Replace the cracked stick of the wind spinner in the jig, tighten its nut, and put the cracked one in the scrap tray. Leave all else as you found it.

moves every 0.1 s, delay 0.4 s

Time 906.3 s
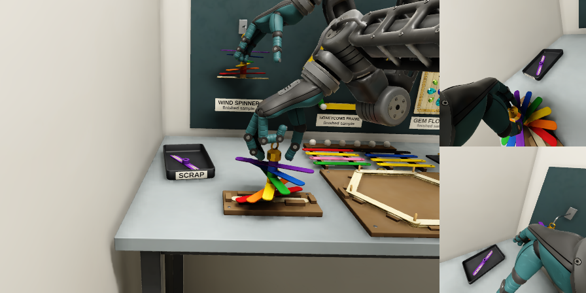C518 R526508448471592473431500572096t515488623i521606624m504606625r487607622e610537459 L531548389500600501600500500036t515479624i524428625m506428625r490460566e580491298

Lt500502500i500503500
L500500500499502500500t501489497i499506498m500505498r500500499
L500500499500507499500t503475491i498511496m499512495r500500497
L500500499500517499500i498511496e504489485
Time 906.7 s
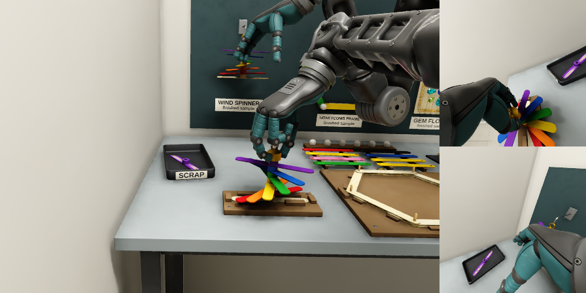C518 R526508448471592473431500572096t515488623i521606624m504606625r487607622e610537459 L531548390500600500590500544022t515471624i524433625m506436625r490460566e574497310

L500500499500529500500t502478493i498511497r500500497
L499500499500541500500t501480494r500500497
L500500499500549500500t501478492i499512496m500511495e518475463
L500500499501553500500r500500497
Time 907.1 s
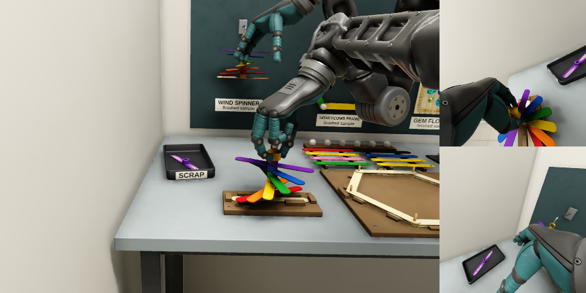C518 R526508448471592473431500572096t515488623i521606624m504606625r487607622e610537459 L531548390500600500592500540017t515469623i524436625m506437625r490460564e574498311

L500500499501554500500
L500500500501550500500t500480493i498510497m501509496r500499497e508472481
L500500500501545500500t499481493i498509497r500499497
L500500500501540499500t499482494m501509497e494473497
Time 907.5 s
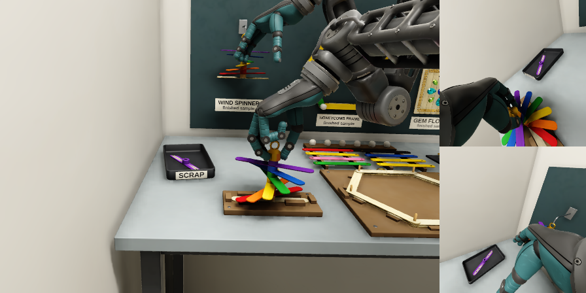C518 R526508448471592472431500572096t515488623i521606624m504606625r487607622e610537459 L531548389500600499598500481017t516469624i524436625m505438624r490460561e579490299

L499500499501537499500t499483494i498509497m500509497r500499498
L499500500500535500500t499486496i499507498m500507497
L499500500500534500500t499484495i498508498m499508497r500498499
L500500500500536500500t499486496i499507498m500507497
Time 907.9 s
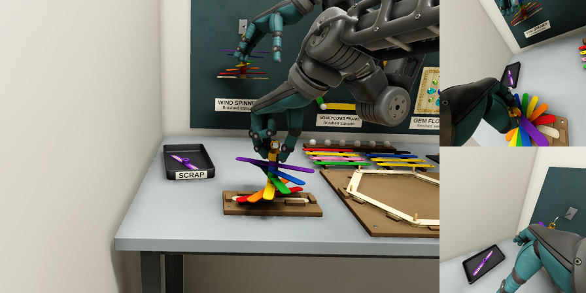C518 R526508448471592472431500572096t515488623i521606624m504606625r487607622e610537459 L531548389500600499565500424017t516469624i524436625m506438624r490459557e582479291

L500500501501539500500t498489497i499505499m500505498e492520513
L500500501501542500500t498488496i499506498m500506497
L500500501500547500500t498489497i499505499m500505498
L500500500500552500500t499488496i499506498m500507497
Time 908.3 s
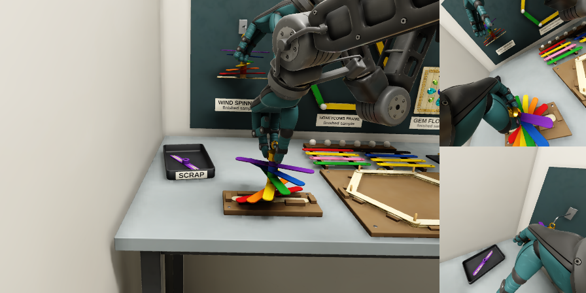C518 R526508448471592473431500572096t515488623i521606624m504606625r487607622e610537459 L530548389500600499521499402017t515469624i524436625m506437625r490457556e579473292

L499500501500555500500m500506498
L499500501500554500500t499486496i499507498m500507498
L500500501500550500500t499484495i498508498m500508497
L500500500500544500500t500482494i498509497m500510496e481494536
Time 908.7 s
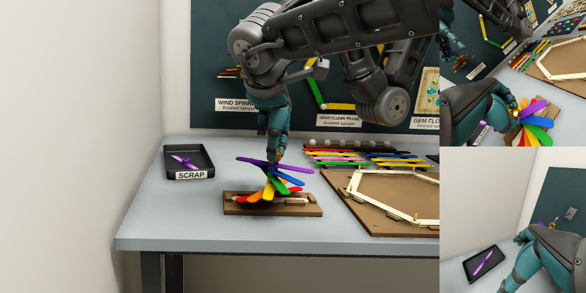C518 R526508448471592473431500572096t515488623i521606624m504606625r487607622e610537459 L530548389500600500461500408018t515469624i524436625m506437625r490456556e574480300

L500500500499533500500t500483494m500509496e485490528
L499500500499521501500i499508497
L500500500499510501500t498484495
L500500499500504500500
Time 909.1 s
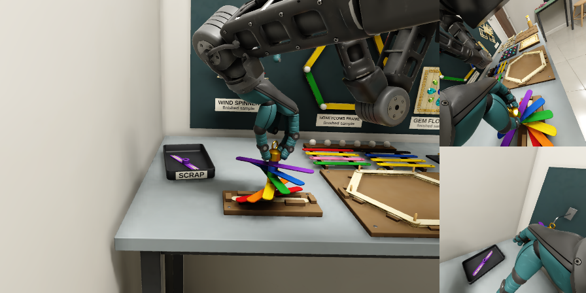C518 R526508448471592473431500572096t515488623i521606624m504606625r487607622e610537459 L530548390500600501410501457017t515469624i524436625m506437625r490456556e564482316

Lt497483494
L500500500500500500500
L500500500500504500500
L500500500500520500500e494494514
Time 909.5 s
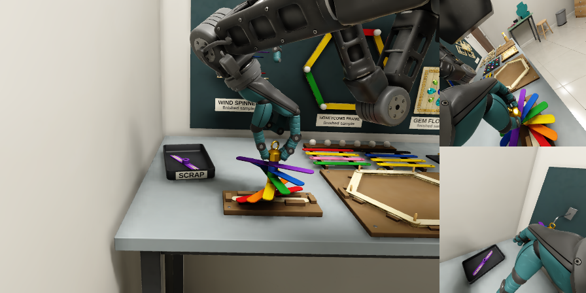C518 R526508448471592473431500572096t515488623i521606624m504606625r487607622e610537459 L530548390500600500402500482017t516469624i524436625m506438625r490456556e560479324

L500500500500533500500
L500499501500525500500
L500499500500510500500
hold
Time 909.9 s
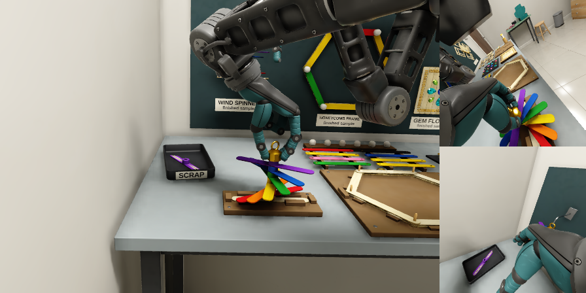C518 R526508448471592473431500572096t515488623i521606624m504606625r487607622e610537459 L530548389500600500401500487017t516469624i524436625m506438625r490456556e560480324

hold
Lt496483494i498509498
hold
hold
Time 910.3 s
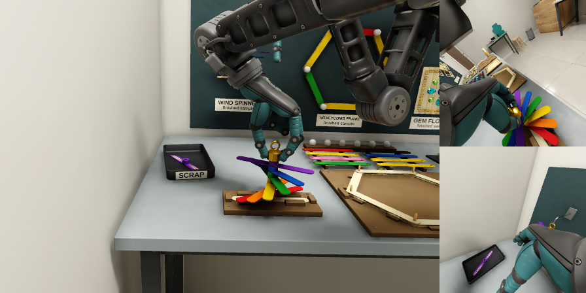C518 R526508448471592473431500572096t515488623i521606624m504606625r487607622e610537459 L530548390500600500401500515017t516469624i524436625m506438625r490456556e558478330

L500500500500509500500
L500500501500522500500t495484494i499509497
L500500502500523500500
L500500501500513500500t494485495i499508497m500508497
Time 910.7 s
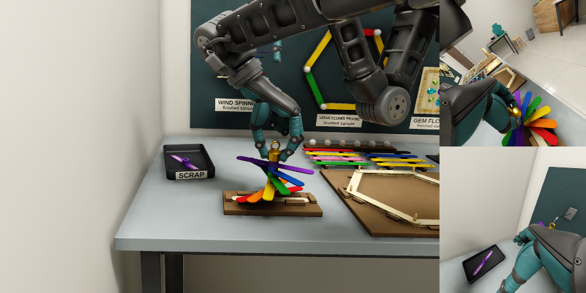C518 R526508448471592473431500572096t515488623i521606624m504606625r487607622e610537459 L530548390500600500401500515017t516469624i524436625m506438625r490456556e558478330

hold
hold
Lt495483494i499508498
Lt496488497i499506499m500506498
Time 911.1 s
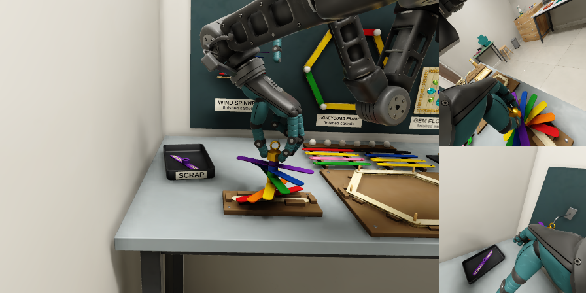C518 R526508448471592473431500572096t515488623i521606624m504606625r487607622e610537459 L530548390500600500407500538017t516469624i524436625m506438625r490456556e557477334

L500499500t499497499i500502499m500502499
L500497500t500501500i500499500m500499500
L500494500t500503500i500497500m500497500
L500491500t500505500i500495500m500493500
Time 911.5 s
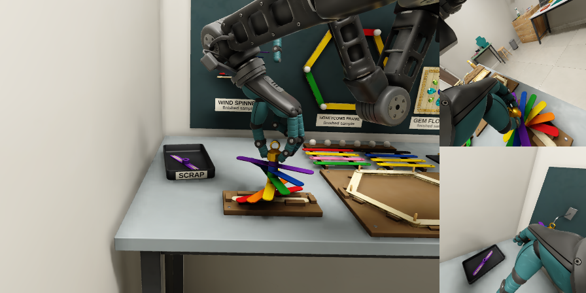C518 R526508448471592473431500572096t515488623i521606624m504606625r487607622e610537459 L530548390500600500408500538017t516469624i524436625m506438625r490456556e557477334

L500486500t499517500i500483500m500481500r500502504e498488498
L500481500t499515500i500486500m500484500r500501505e497481498
L500477500500496501500t499511500i500491500m500490500r500501505e498477494
L502475499500491500500r500501506e499482492
L506475497499486500500
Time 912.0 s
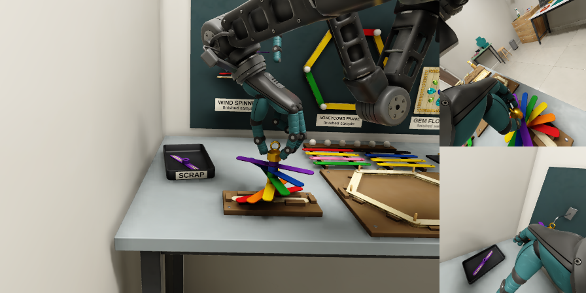C518 R526508448471592473431500572096t515488623i521606624m504606625r487607622e610537459 L530546390500600500408500539024t516472624i524433625m506434625r490456556e557476333

L510477496500483499500r500501504
L513481495500481500500r500501502
L515482495500481500500
L516484494500482500500
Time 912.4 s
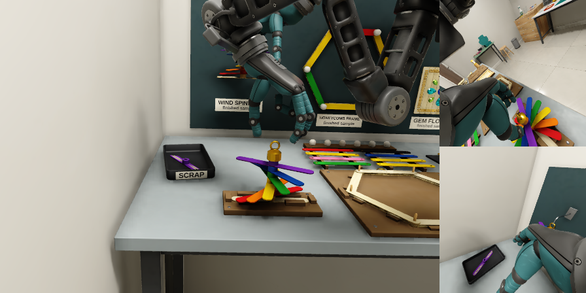C518 R526508448471592473431500572096t515488623i521606624m504606625r487607622e610537459 L531537390500600500406500533053t515487624i524419625m506419625r490458561e556468331

L517485494500482499500
L518486493500481499500e512493474
L519487493500482500500
L517489493500484500500
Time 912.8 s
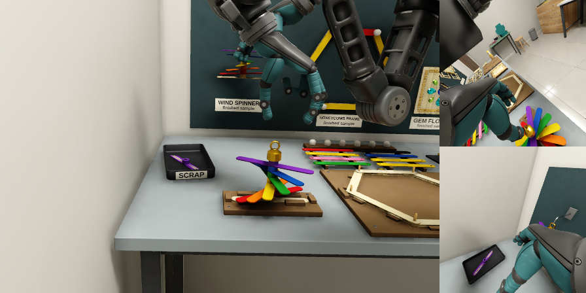C518 R526508448471592472431500572096t515488623i521606624m504606625r487607622e610537459 L536529388499600500400499509053t515487624i524420625m506419625r490460566e559466322

L514491495500487500500
L508495498500492499500
hold
hold
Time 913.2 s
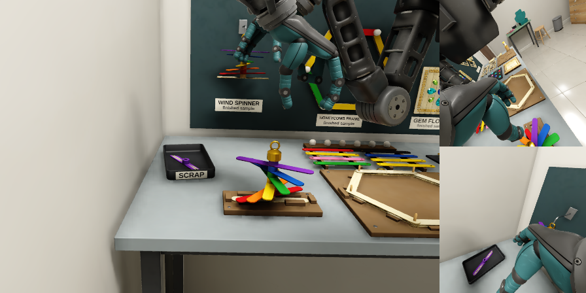C518 R526508448471592472431500572096t515488623i521606624m504606625r487607622e610537459 L543523385500600500402499483053t515487624i524420625m506419625r490460566e564463311

hold
hold
hold
hold
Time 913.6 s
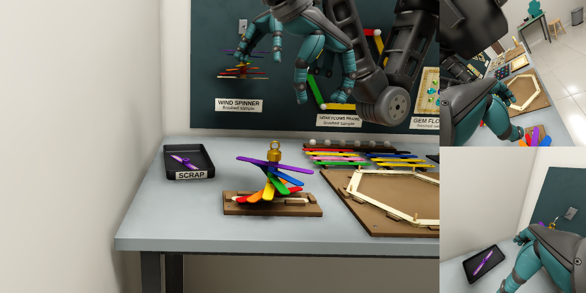C518 R526508448471592472431500572096t515488623i521606624m504606625r487607622e610537459 L547520384500600500404500470053t515487624i524420625m506419625r490460566e567463305

hold
hold
hold
hold
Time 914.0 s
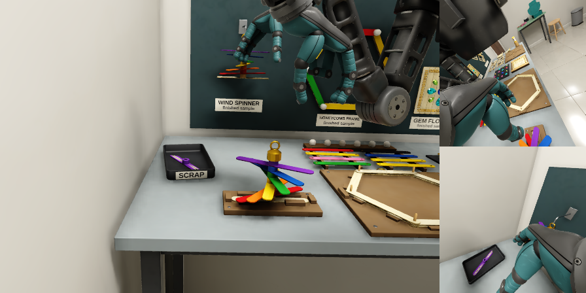C518 R526508448471592473431500572096t515488623i521606624m504606625r487607622e610537459 L547520384500600500404500471053t515487624i524420625m506419625r490460566e567463305

hold
hold
hold
hold
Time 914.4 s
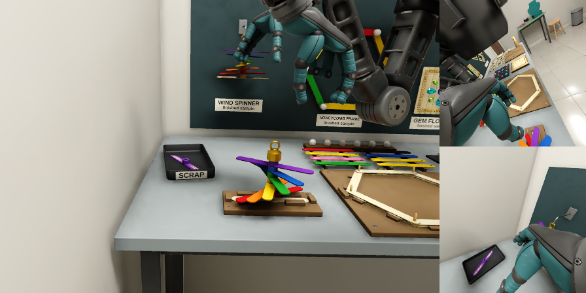C518 R526508448471592473431500572096t515488623i521606624m504606625r487607622e610537459 L547520384500600500404500471053t515487624i524420625m506419625r490460566e567463305

done
